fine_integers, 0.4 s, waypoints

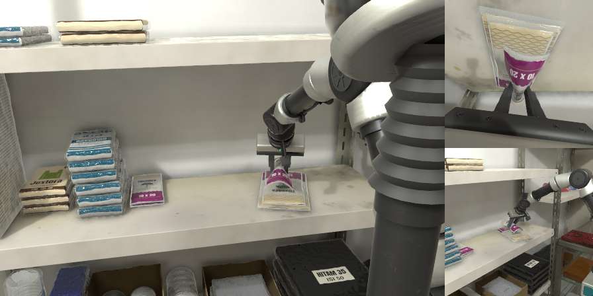R 687 -6 1170, 61 -20 -77, 31 95 0, 30. Camera -356 350 1602, 94 -16 -31, -18 -98 -2
68703,-575,117038,3882,24196,-1365,3003

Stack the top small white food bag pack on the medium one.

68419,-2171,114438,4181,24135,-1505,7662
